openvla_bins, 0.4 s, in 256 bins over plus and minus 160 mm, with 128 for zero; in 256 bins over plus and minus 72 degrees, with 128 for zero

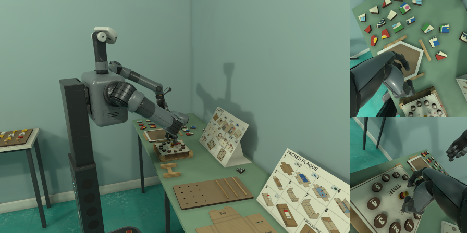R -20 177 1832, 3 95 32, -56 -25 79, 14, tips 18 25 107, 26 68 109, 6 44 75, -13 40 67. L -61 -16 2053, 43 85 -32, 26 -46 -85, 14, tips 17 -25 107, 26 -68 109, 6 -44 74, -13 -40 67. Base. Camera 830, -2 -95 -32

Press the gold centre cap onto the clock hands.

138 128 120 128 128 128 39 128 128 128 128 128 128 128 128 128 128 128 128 128 128 128 128 128 128 37 128 128 128 128 128 128 128 128 128 128 128 128 128 128 128
